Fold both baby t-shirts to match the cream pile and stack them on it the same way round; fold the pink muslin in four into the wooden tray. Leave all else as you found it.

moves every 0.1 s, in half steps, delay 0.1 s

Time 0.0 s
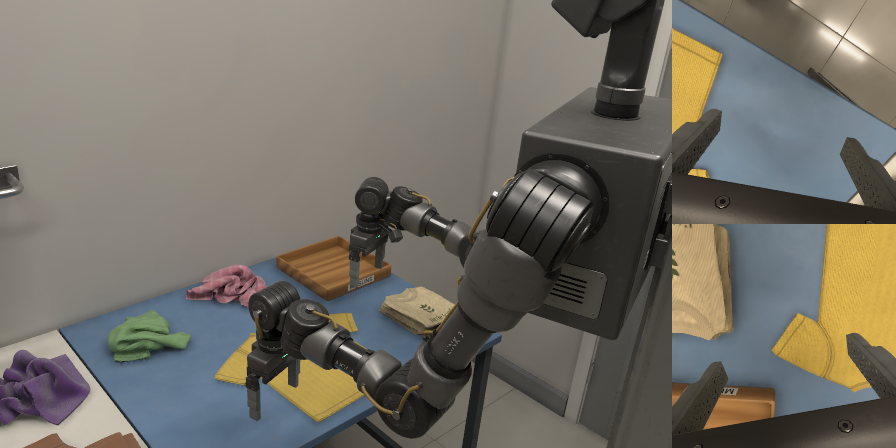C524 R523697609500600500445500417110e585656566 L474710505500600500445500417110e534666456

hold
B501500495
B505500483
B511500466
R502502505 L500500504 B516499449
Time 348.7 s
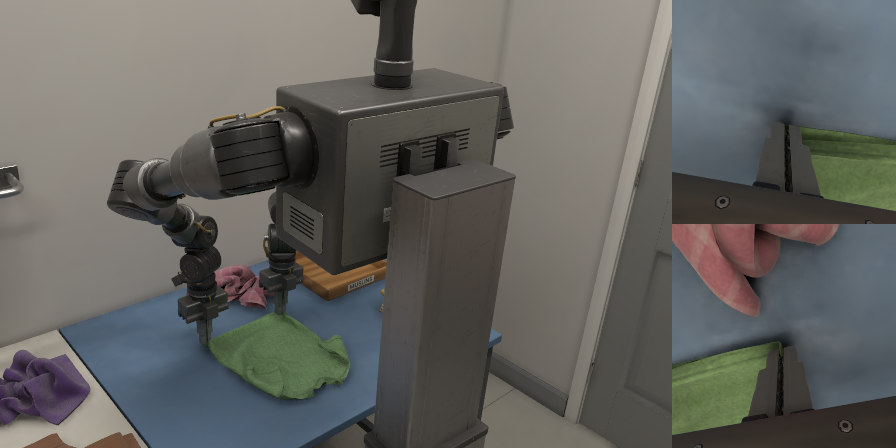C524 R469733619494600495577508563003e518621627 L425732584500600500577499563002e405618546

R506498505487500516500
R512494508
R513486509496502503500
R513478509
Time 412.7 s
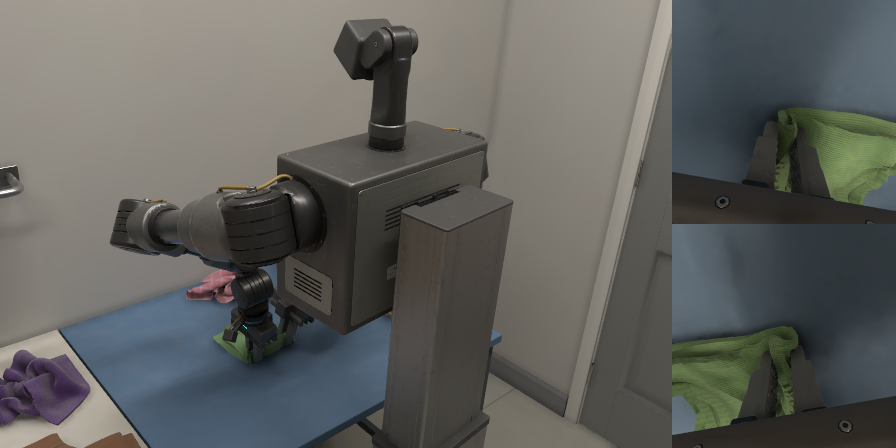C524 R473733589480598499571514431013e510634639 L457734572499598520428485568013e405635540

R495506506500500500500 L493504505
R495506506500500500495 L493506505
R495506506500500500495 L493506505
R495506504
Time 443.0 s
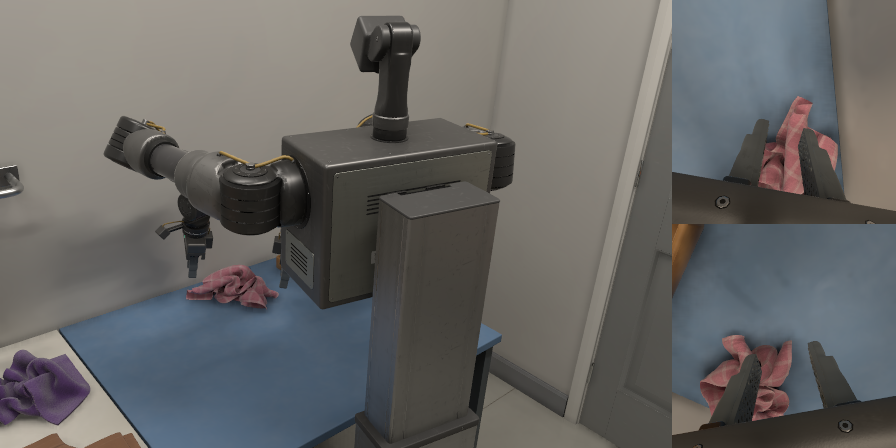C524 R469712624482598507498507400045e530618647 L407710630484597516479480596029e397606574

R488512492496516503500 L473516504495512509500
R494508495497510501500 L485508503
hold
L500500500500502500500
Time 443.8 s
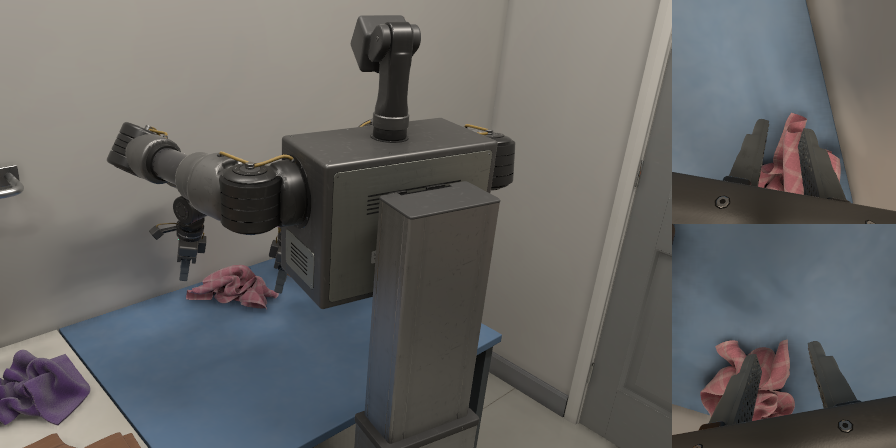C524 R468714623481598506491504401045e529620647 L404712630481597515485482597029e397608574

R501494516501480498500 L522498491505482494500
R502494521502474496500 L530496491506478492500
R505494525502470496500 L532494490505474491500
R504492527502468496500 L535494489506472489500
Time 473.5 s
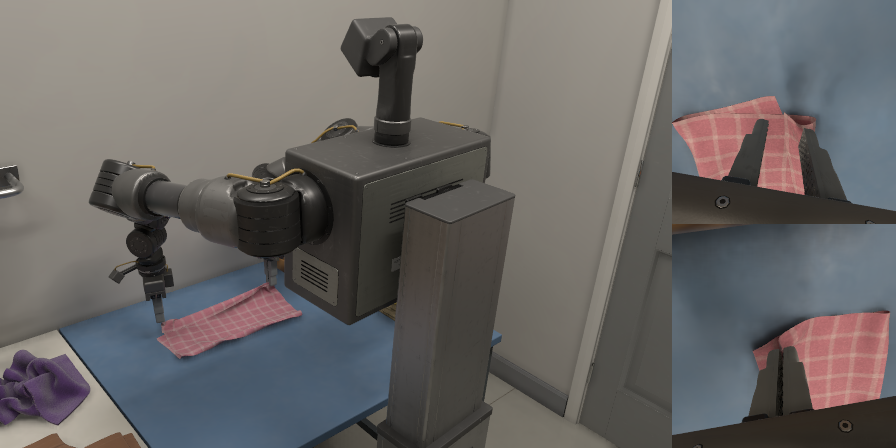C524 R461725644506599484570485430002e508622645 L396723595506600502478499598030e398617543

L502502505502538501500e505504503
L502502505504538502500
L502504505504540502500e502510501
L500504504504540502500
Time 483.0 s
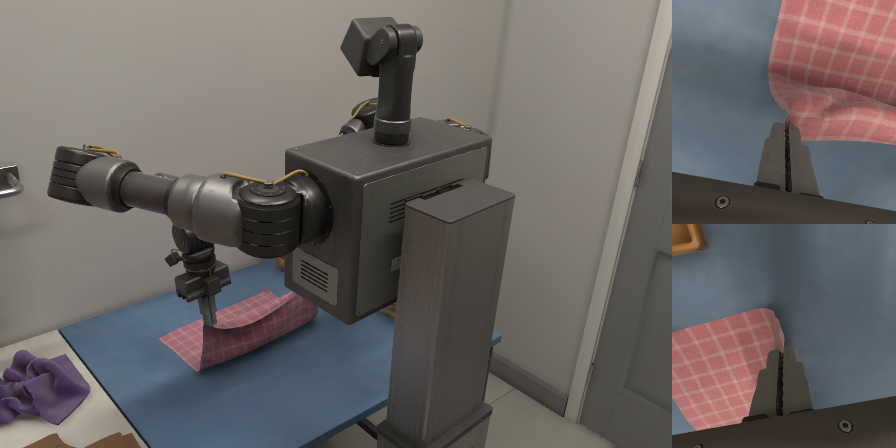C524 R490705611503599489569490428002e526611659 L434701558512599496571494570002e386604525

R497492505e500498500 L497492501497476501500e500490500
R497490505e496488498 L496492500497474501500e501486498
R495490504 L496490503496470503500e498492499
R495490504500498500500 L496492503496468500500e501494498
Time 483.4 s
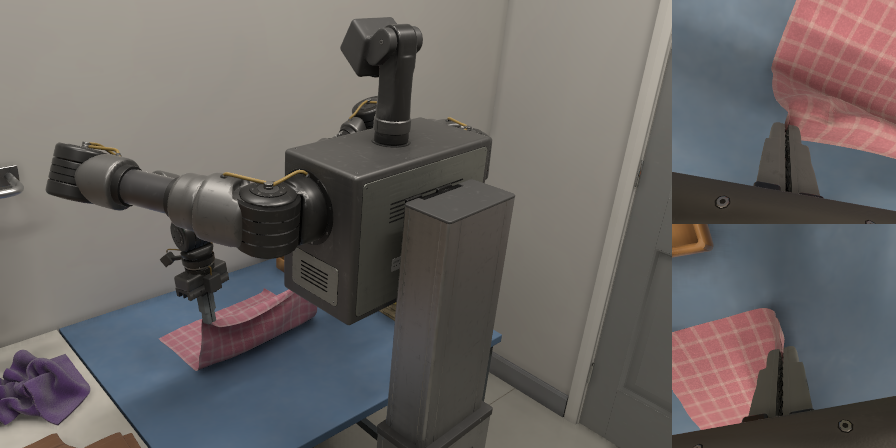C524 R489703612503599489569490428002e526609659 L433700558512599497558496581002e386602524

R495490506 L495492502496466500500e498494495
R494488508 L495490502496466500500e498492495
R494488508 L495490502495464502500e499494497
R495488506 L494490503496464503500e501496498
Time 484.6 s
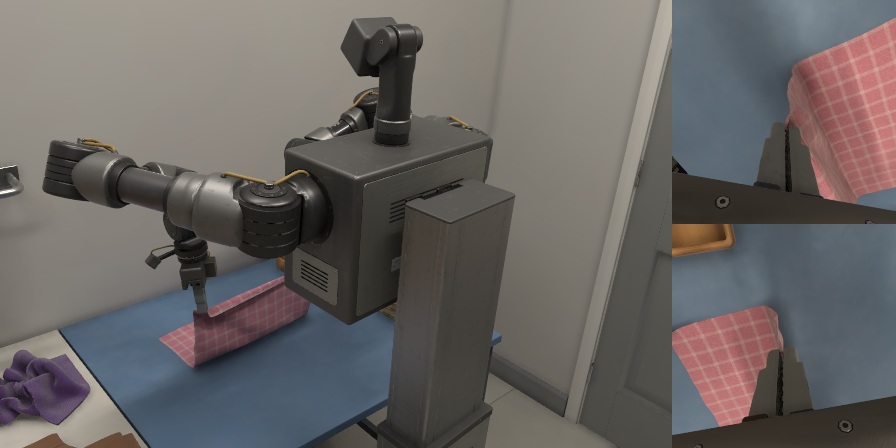C524 R485697617503599489570490429002e526604660 L429695561512599496486506599002e385600522

R488496514 L485498512493462501500
R486496518498500499500 L484498514493464501500
R485500519498498499500 L483500516493464501500
R485504521 L481504519493462501500e503498508
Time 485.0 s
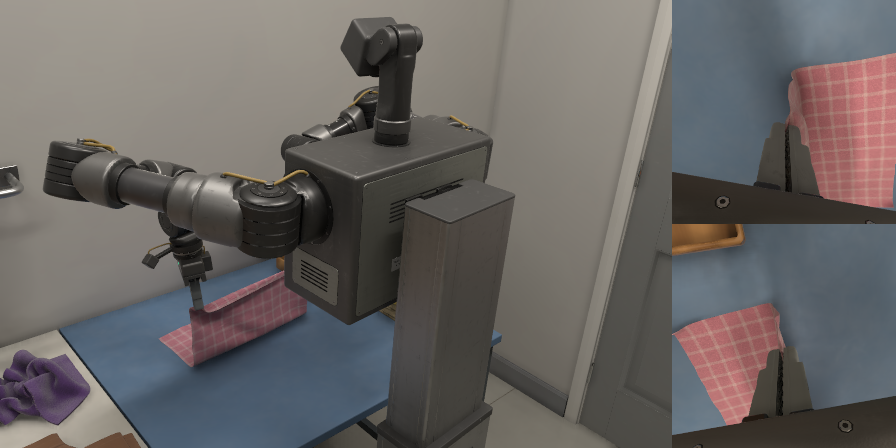C524 R482697620503599487570488429002e526603660 L426695564514599495461510592002e385601523

R481510524499498497500 L477510522491462500500
R479512527497498496500 L474514525489464499500
R476516533 L472518528489468499500
R474520534497498496500 L471522530491474500500
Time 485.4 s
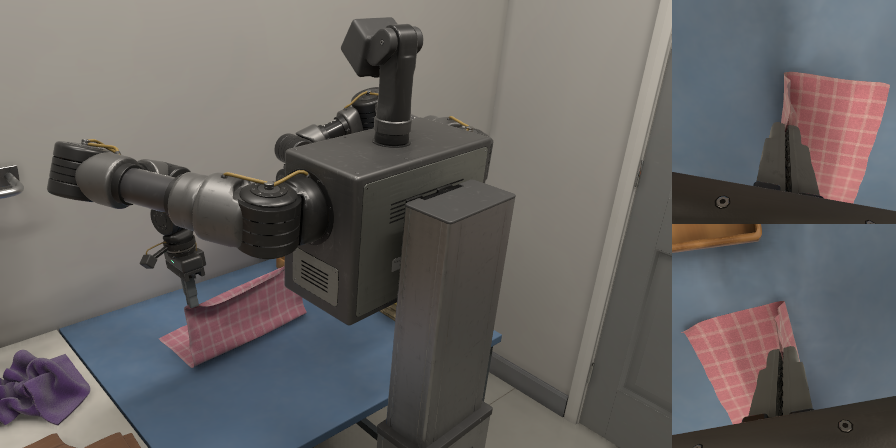C524 R478699625505599485571486431002e525605659 L421697569516598492440516578002e386602526

R472528537 L467530533493482501500
R468534540497500496500 L464536535494488499500
R466544543497500496500 L462546539494494499500
R464552544497500496500 L459552540494496499500
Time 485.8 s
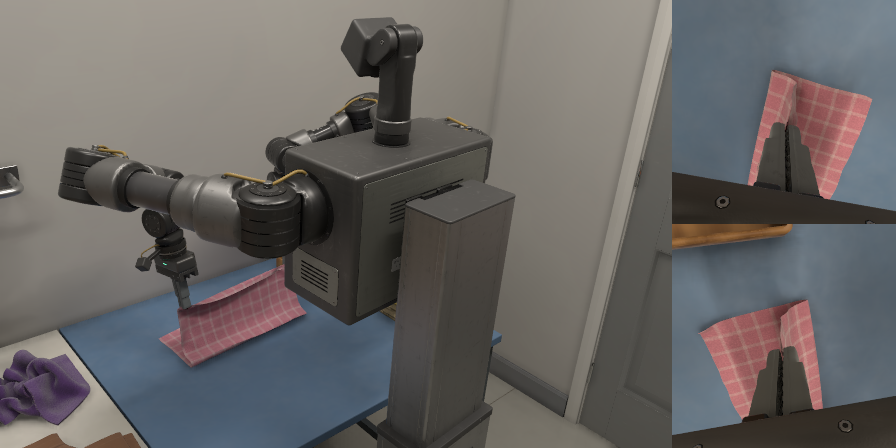C524 R471705633508598483571483431002e519609656 L415704577519598489433520571002e389607532

R465556542498500499500e460530473 L462556539495496497500
R468556540498500499500 L463556537495496497500
R472554537 L467556533495498497500
R475554532499500497500 L470556527494500499500
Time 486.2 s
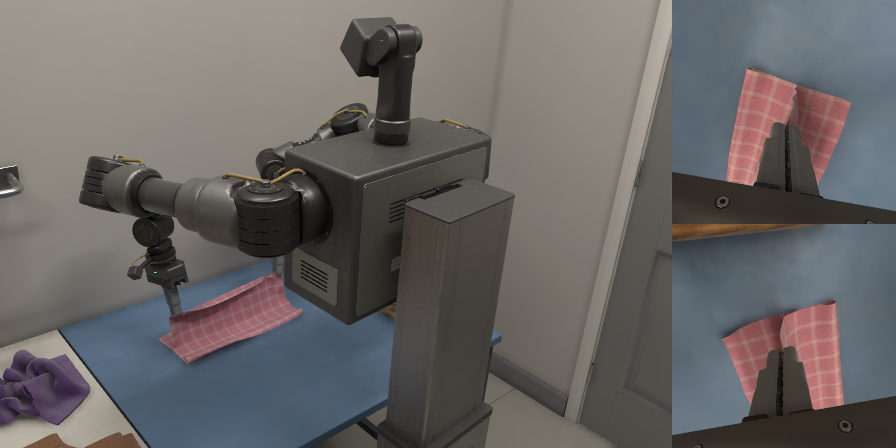C524 R464716641509598481571480432002e511616649 L408715584522597486431525568002e396615541

R479552527 L475554523495500497500
R481550524499500497500 L476554519495502497500
R485544521 L481546515496502498500
R489534517 L485538512496502500500
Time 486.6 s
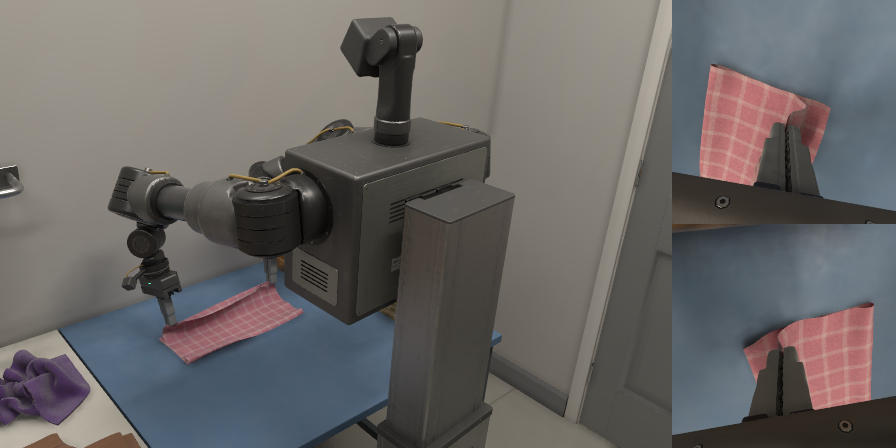C524 R460726645510597479570478432002e503625641 L404725589525595483432529567002e407625551

R495520509 L490522506
R500508504
hold
hold
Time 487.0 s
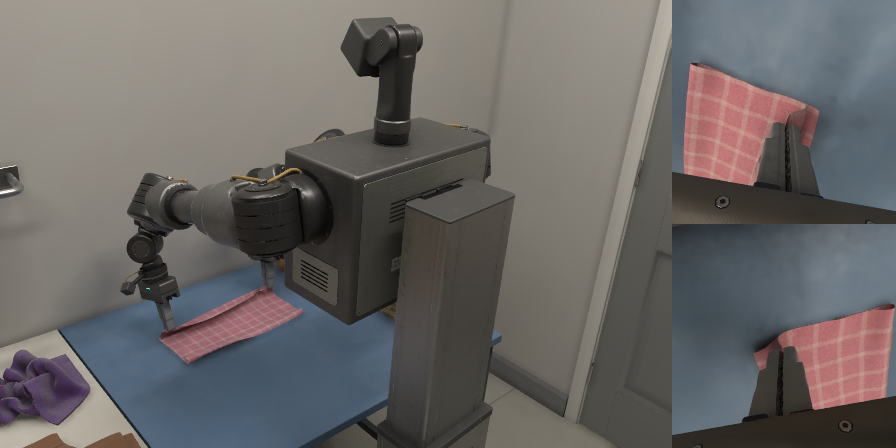C524 R459728646510597479570479432002e501627638 L403728590524595482432530567002e411628555

hold
R510486494 L506486488501502503500
R517468484502500501500 L515470479504502505500
R524452476504500502500 L521450473506500505500e426442435
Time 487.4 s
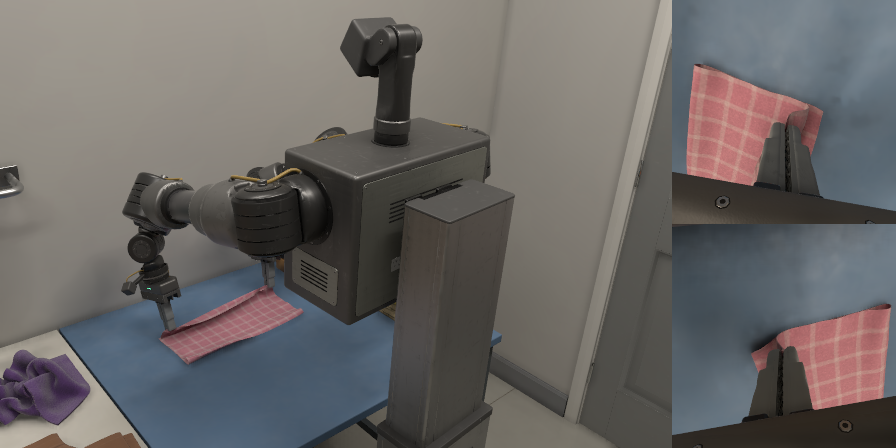C524 R460726645509598480570479432002e504624642 L404725589523596483432528567002e405625550

R527444469505500503500 L528444467506500505500
R530442468505500503500 L530440464506502505500
R532442469504500502500 L532442465506502505500
R532444469502500501500 L531442466506502505500
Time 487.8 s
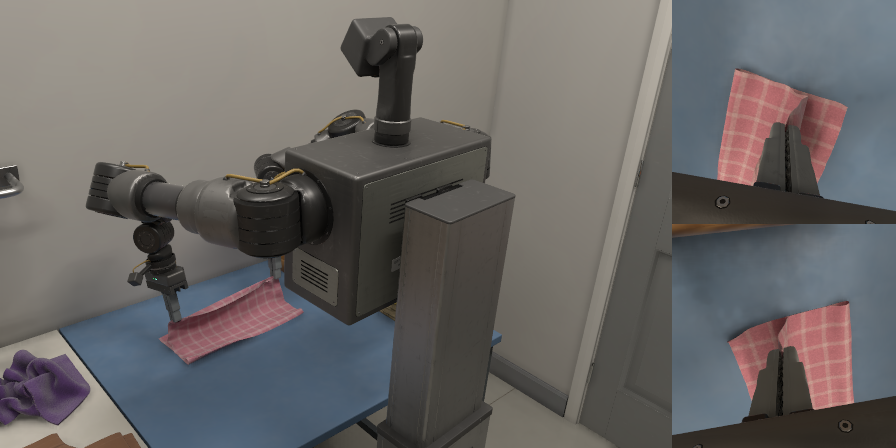C524 R466715638507598483571483431002e514616651 L410714582519597488431522569002e394615538

R530444468502500501500e529458526 L529442465506502505500
R531442466502500501500 L530442464504502505500
R534444466502500501500 L530444464504504505500
R535450466502500501500 L530450464504504505500
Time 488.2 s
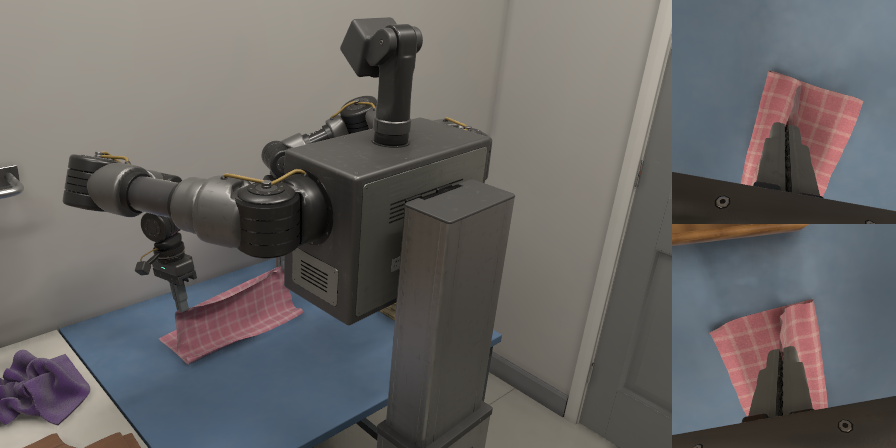C524 R471703632506599485571485431002e520608656 L416703576516598492431517570002e388608529

R534456468504500502500 L532460465504502505500
R533466467504500502500 L532472465503502504500
R530470468504500502500 L530478464503500504500
R533478467504500502500 L532484465504500502500
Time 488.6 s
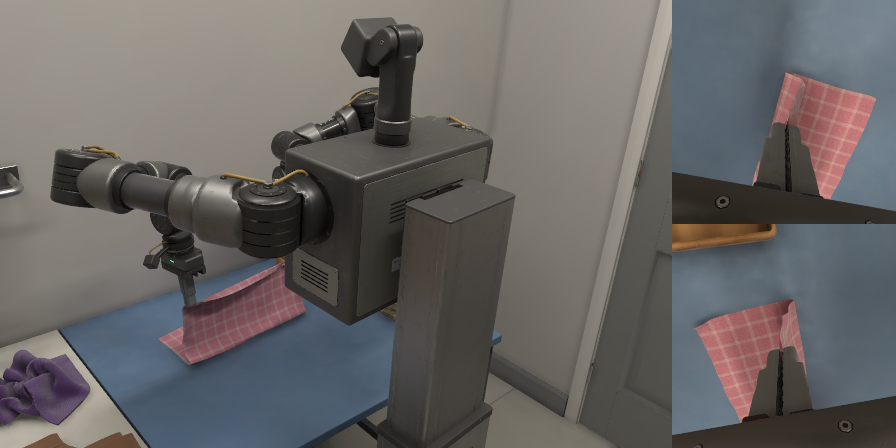C524 R478696625504599487571488431002e525604659 L422696569513599495431513571002e386604524

R532484469504500502500 L531492466504502502500e494492486
R532498469 L531506466e495500493
R529510470 L528518467
R524520474 L524530472
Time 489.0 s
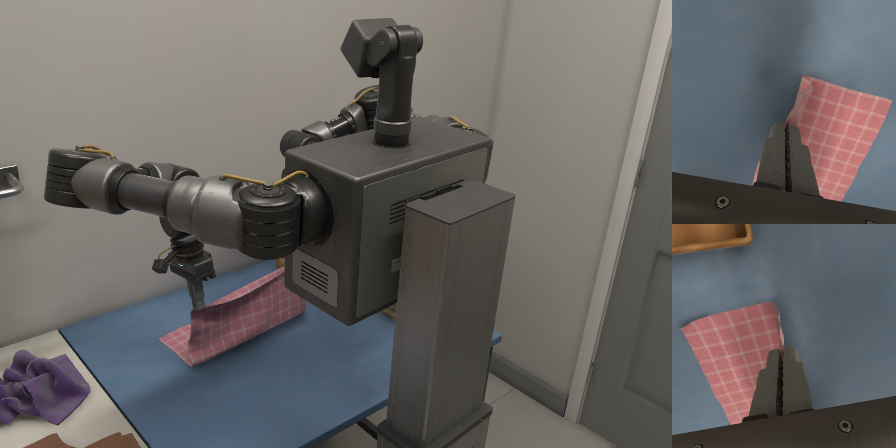C524 R483695619503599489571490431002e527604660 L428697563512599497431511571002e385604522

R517522484 L515532479
R503516499 L500524496
R489508512 L487514511
R477506527498500499500e492494498 L476508526498500499500
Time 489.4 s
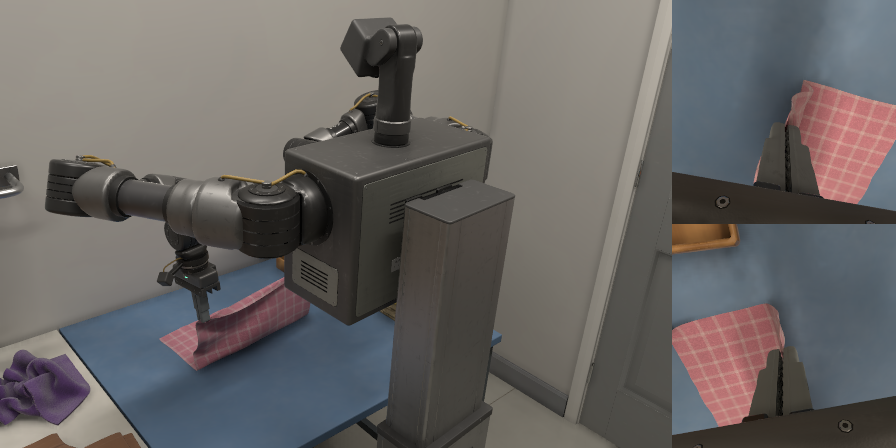C524 R484698618503599488571490431002e527606660 L429701561512599496431511571002e385608522

R471508535497500496500 L470510532
R466514539 L466516534496500498500
R468524535497500496500 L467526533496502498500
R471536535 L468536531495502497500
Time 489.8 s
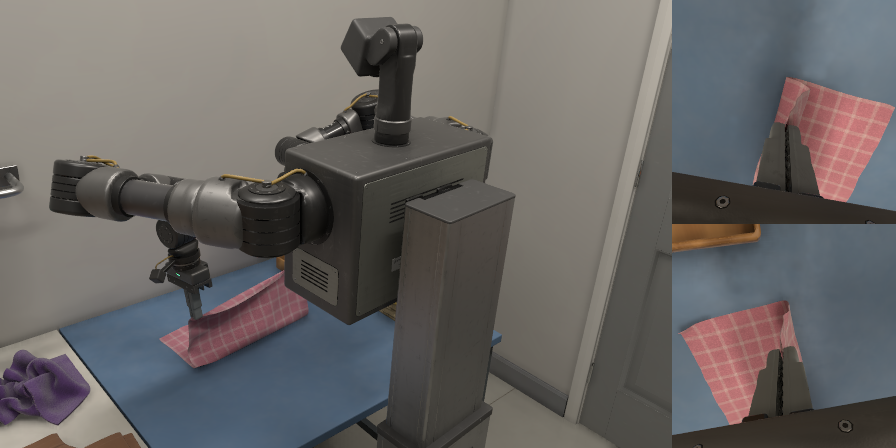C524 R478701625505599486571487431002e524607658 L423704568514599494431514571002e386610525

R471546535496500498500 L468544531495502497500
R470552536497500496500 L467548533495502497500
R470554536497500496500 L467550533495502497500
R467554537497500496500 L466550534493500496500
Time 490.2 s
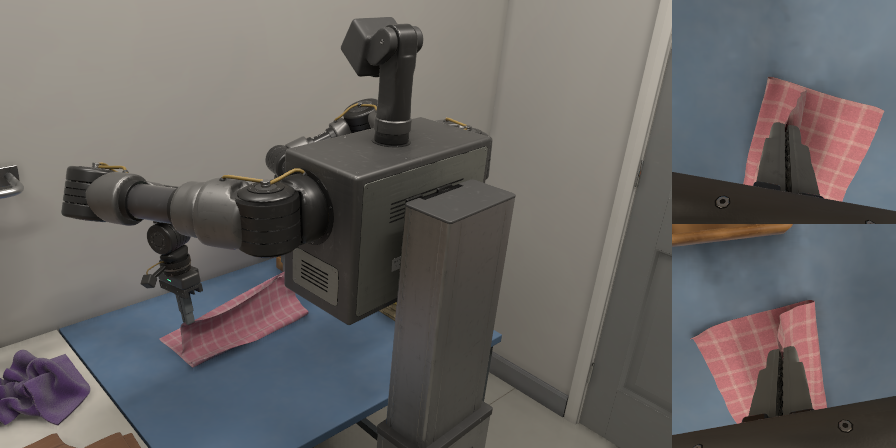C524 R472710632507598484571483431002e519613655 L417713575517598490432519571002e389615531

R467552537496500498500 L466550534493500496500
R468550540 L466548534493500496500
R469550538499500497500 L467548533493500496500
R470548536499500497500 L468544531493500496500
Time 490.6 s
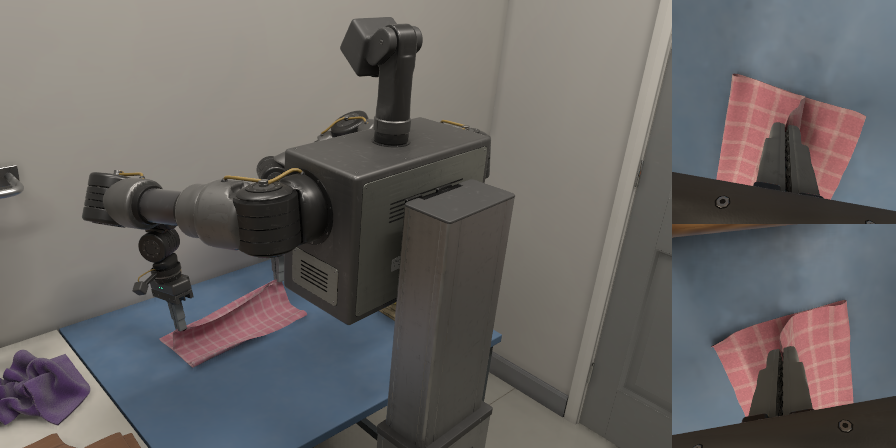C524 R465721639509598481570480432002e511620649 L411723582521597485432525569002e397622540

R473544531 L472540528493500496500
R476538528 L475534523495500497500
R480534526 L480528517496500498500
R483528520 L484520514496502498500
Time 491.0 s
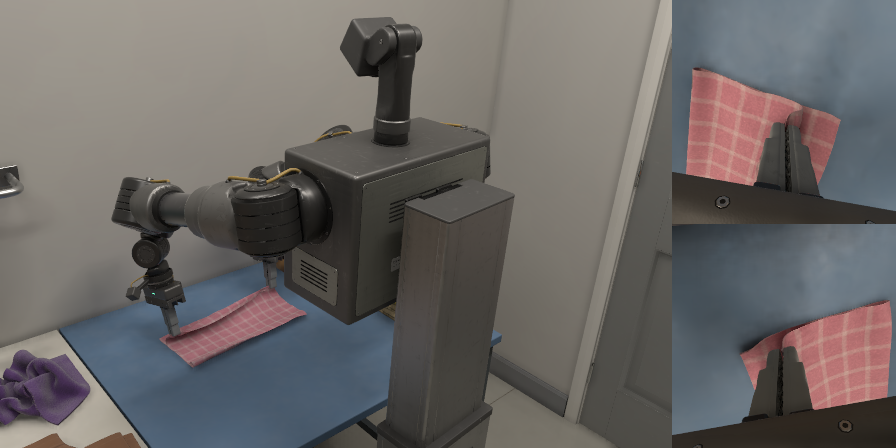C524 R460728645510598480570479432002e503627640 L406730587524595482432530567002e407629550

R485520515 L487516511496502498500
R493510510
R497504505
hold
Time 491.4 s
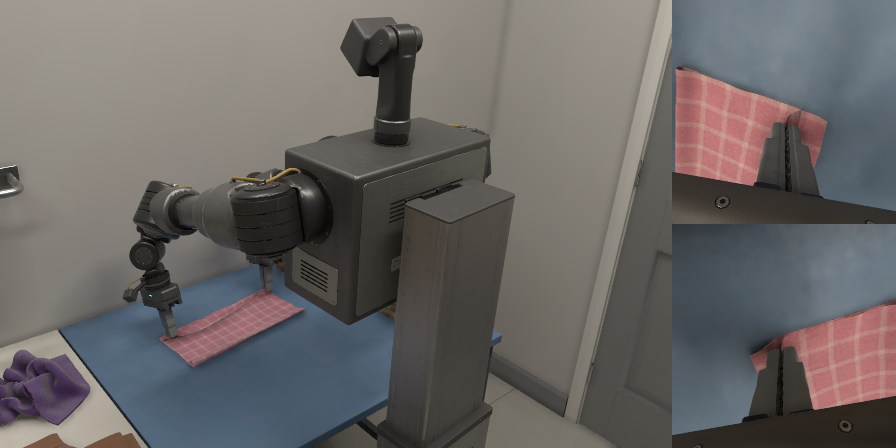C524 R458731647509598481570480432002e499631634 L404732589525595481433531567002e414632555

hold
hold
hold
R512486490 L508486488501500503500
R522468480 L518468478504500505500
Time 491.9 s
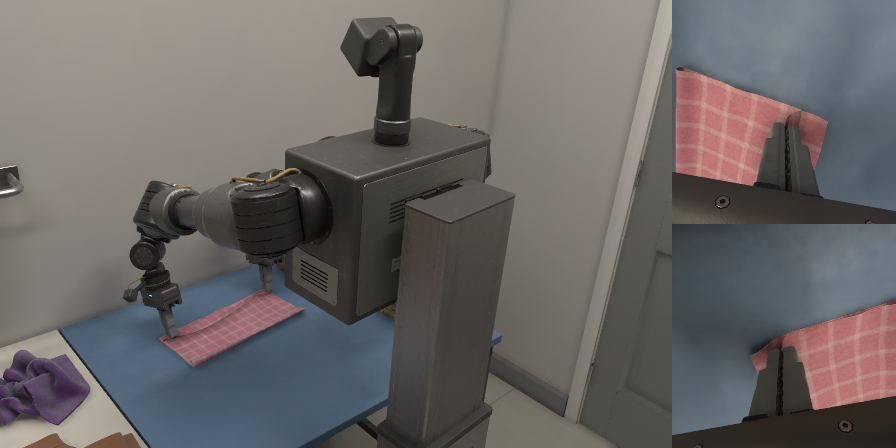C524 R458731646510598481570480432002e500630636 L404732589525595481433531567002e412631554

R528450472502500501500 L525446470508500506500e408442425
R532442465503500504500 L530438464508500506500
R534436461503500504500e555450560 L534434461508500506500
R535438462503500504500e545452548 L536436460508500506500
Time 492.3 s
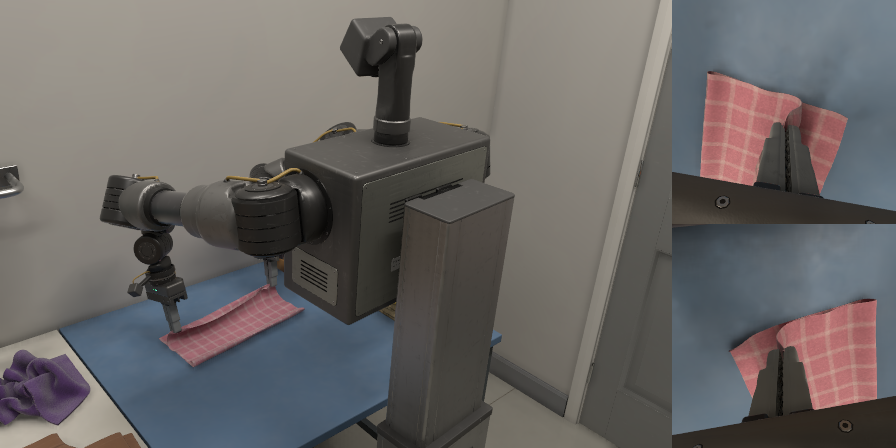C524 R463722640508598482571482431002e512621649 L410722583521597485431525568002e396621539

R534440464502500501500 L535436462506502505500
R534438466502500501500 L533438463507502504500
R534438466502500501500 L532440465505502503500
R531440466502500501500 L532442465504502505500
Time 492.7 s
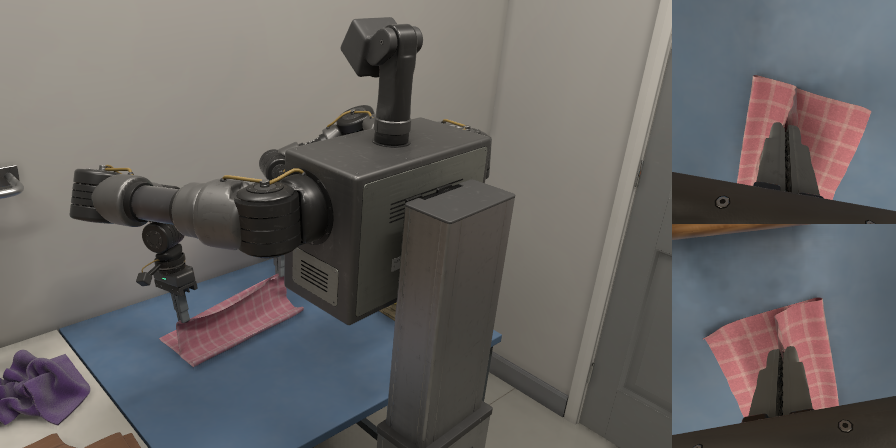C524 R470710633506599484571484431002e519612655 L416710575517598491431519570002e388614529

R533446467502500501500 L534450466504502505500
R533452467504500502500 L534460466504502505500e488462476
R534464466504500502500 L531474466505502503500e490462484
R533472467504500502500 L531484466504500505500e494472490
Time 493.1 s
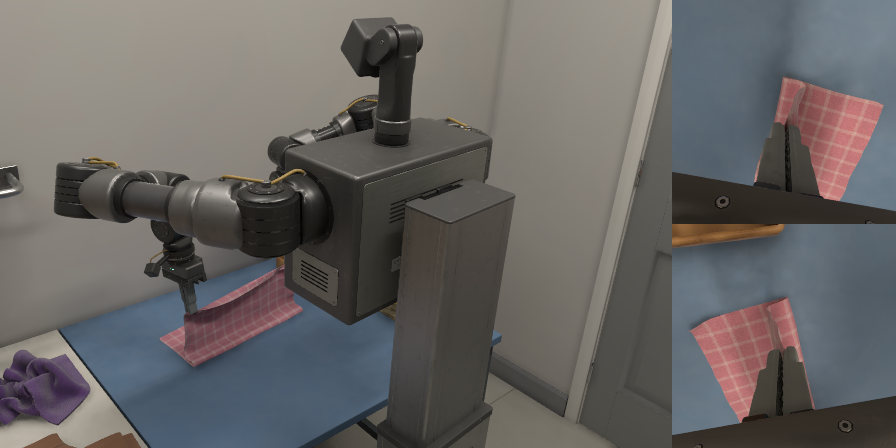C524 R476699627505599486571487431002e524607658 L423701569514599494431514571002e386607524

R533482467504500502500 L530490468
R532488469504500502500e509480505 L529496470502500501500e496498498
R532500469e502476501 L529506470e498510495
R529510470e498490499 L530520468
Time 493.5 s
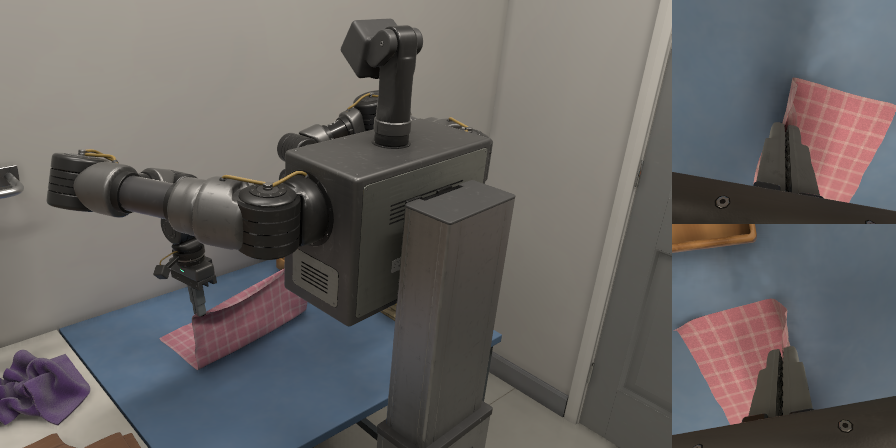C524 R482696620503599489571490430002e526604659 L429699563512599496431512571002e385606523

R524520474e497508501 L526530471
R515520483 L517530480
R503518499 L501522498
R487512516498500499500 L485512517
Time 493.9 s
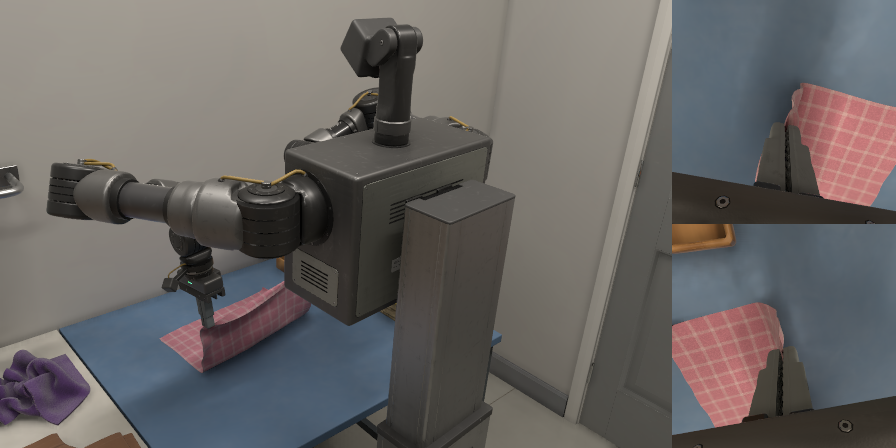C524 R486700616503599489571490431002e526606659 L433705558513599496431512571002e385611522

R473508531 L470508532
R465508538498500499500 L465510538498500499500
R465516538498500499500 L462516539496500498500
R468524535496500498500 L466524536495500497500
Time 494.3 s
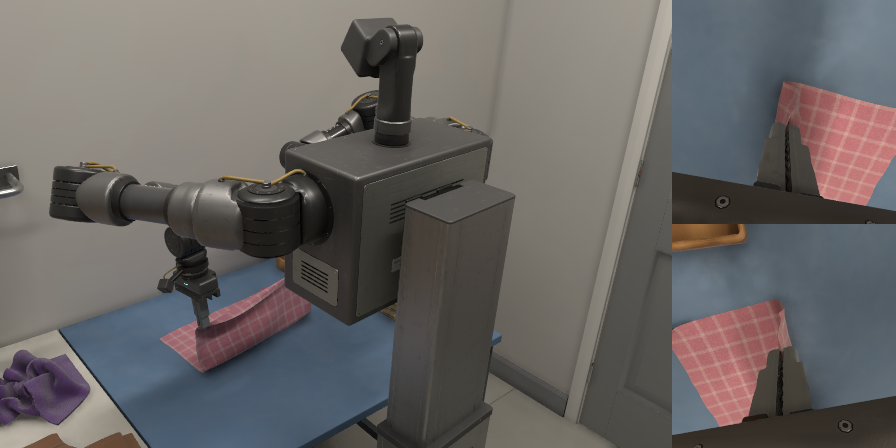C524 R481702622504599487571488431002e525607659 L428707564513599495431513571002e386612524

R469536534497500496500 L470534532495500497500
R469544534497500496500 L471542530495500497500
R469550534497500496500 L471546530495500497500
R470548532496500498500 L471544530496500495500
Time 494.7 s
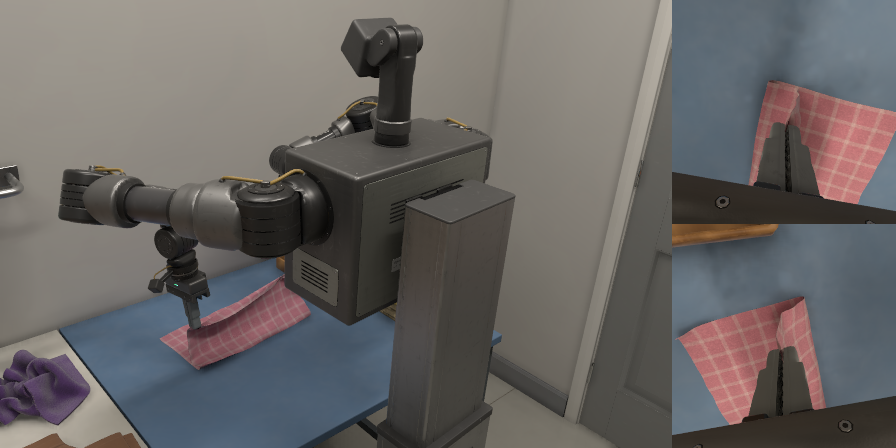C524 R474709628506599485571485431002e520612656 L422714571516598491431517571002e389617529

R471548535496500498500 L470542532496500495500
R471546535496500498500 L471542530495500497500
R471546535497500496500 L472542528495498497500
R472544533 L472542528495498497500
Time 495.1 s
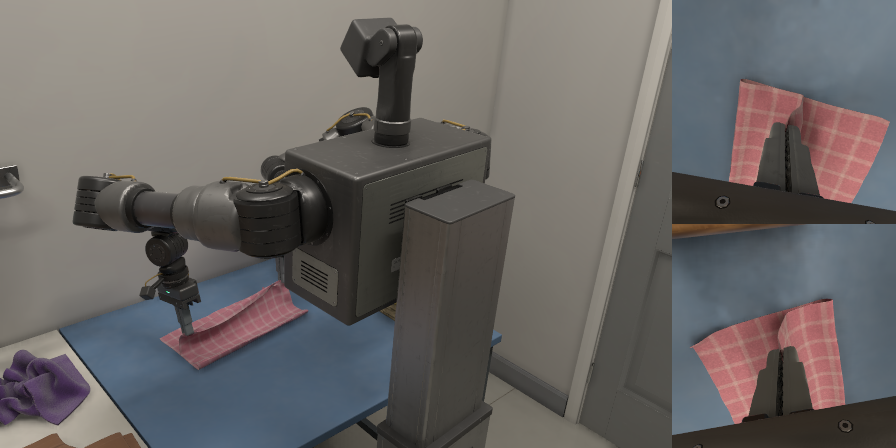C524 R468719635508598481571481432002e514619651 L416722577519597488432522570002e394622536

R472540533 L472536528495498497500
R473536531500500500500 L472530528495500497500
R474528529 L472522528495500497500
R476524528 L471514530
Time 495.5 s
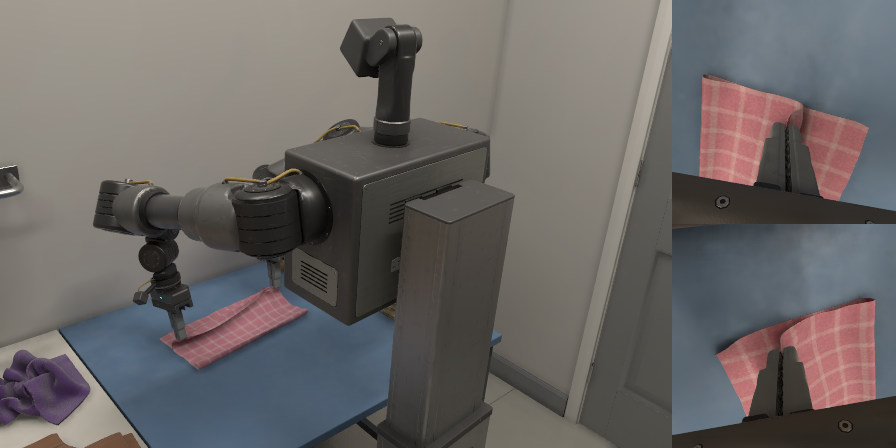C524 R463727641509598480570480432002e506625643 L410729583522596484432527568002e401627544

R477520527 L470510532496500498500
R479518523 L472510528
R483514520 L475510523496500500500
R486510518 L477504522
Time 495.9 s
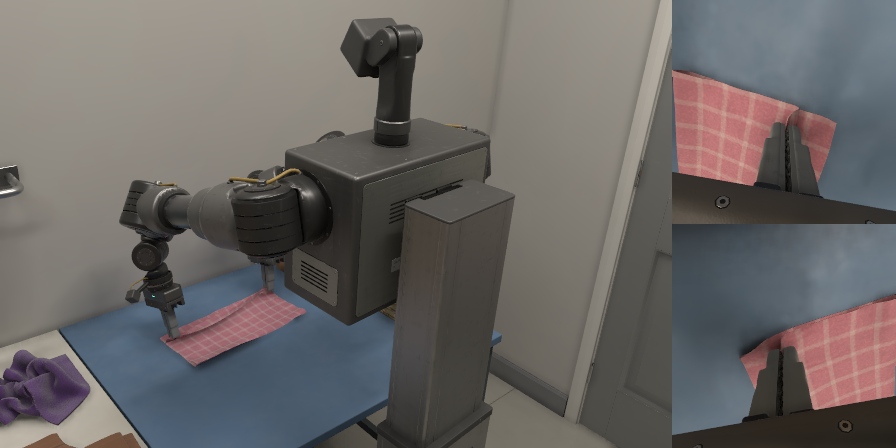C524 R458730646509598480570480432002e499630635 L405732589524595482433530568002e413632555

R493504510 L488500514
L495498506502500501500
hold
R500500500
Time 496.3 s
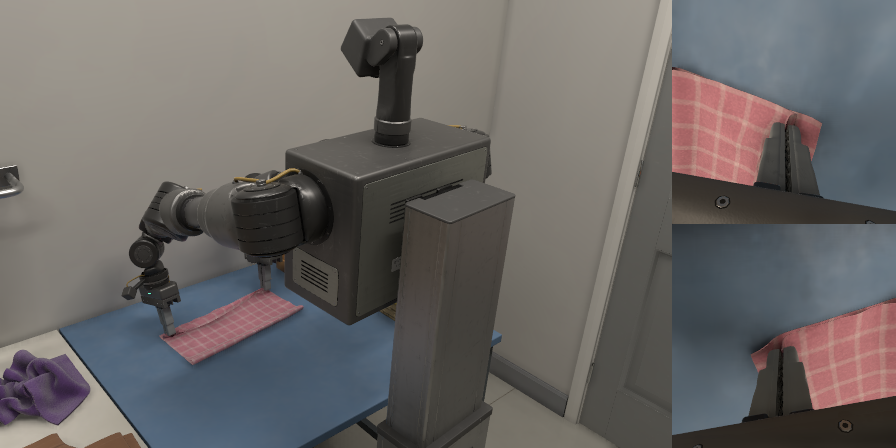C524 R457731648509598481570480432002e498632632 L403732591524595482433530568002e417634557

hold
hold
R499500502502500501500 L498500504501498503500
R495500504504500502500 L495500506504498505500
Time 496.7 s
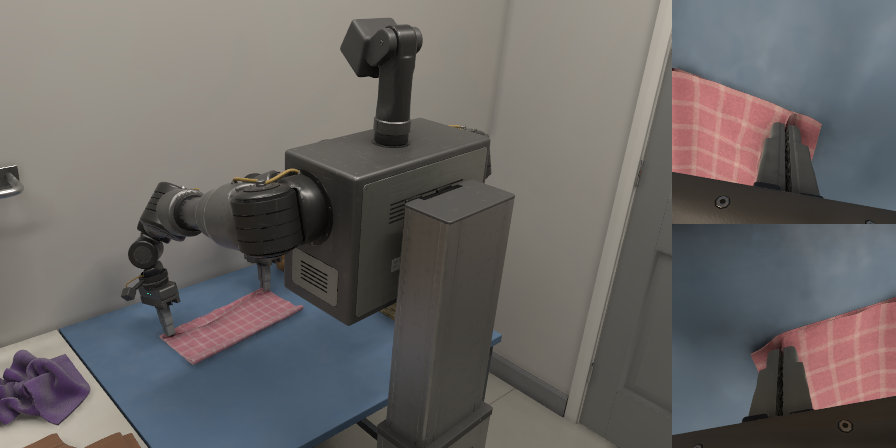C524 R456731648509598481570480432002e498632632 L402732591524595482433530568002e417634557

R495500506504500502500 L492502507504498505500
R495500504504500502512 L493502505504498505512
hold
L499498502
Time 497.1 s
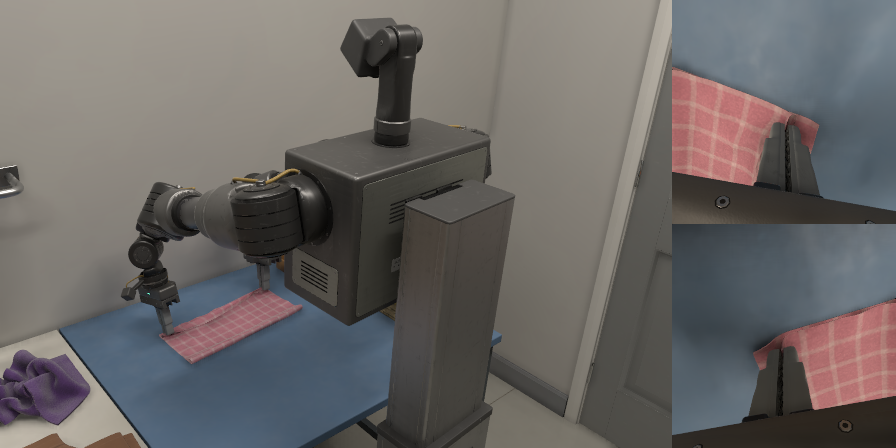C524 R455732649508598483571483431002e498632632 L401733592521597485431525568002e415633556

hold
hold
R498500499 L500500500
R497500501501500503510 L497500501502500501510
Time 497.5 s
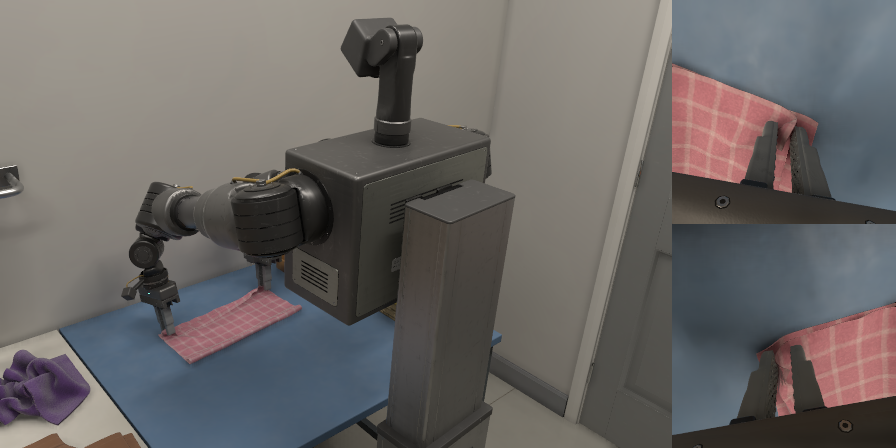C524 R456732649508598483571483431014e498632632 L401732593521597485431525567014e415633556

R498500504 L496500503
R499500506503500504500 L495500504503500504500
R494500508504500505500 L493500510504500505500
R491500513508500506500 L487500511508500506500
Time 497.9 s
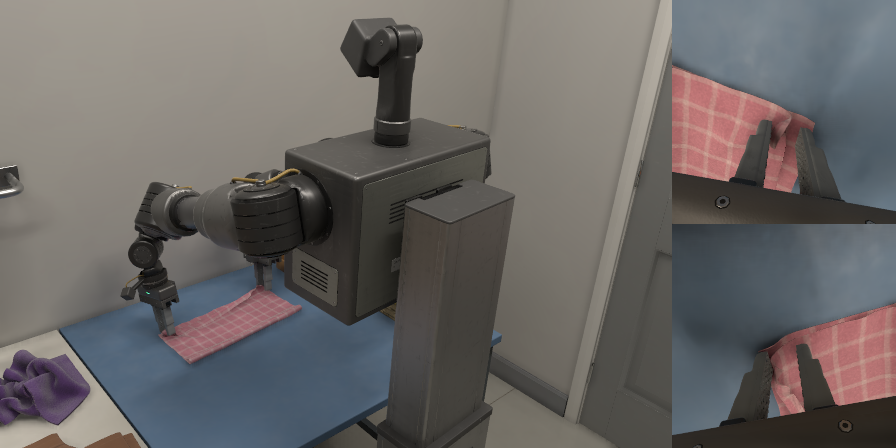C524 R455732650506599485571485431024e499631634 L400732593519597487430523568024e414633555

R486502518512500508500 L484502514512500508500
R483500520513500509500 L482502518512500511500
R480498521512500511500 L481500524514500512500
R479496523512500511500 L480496526512500511500
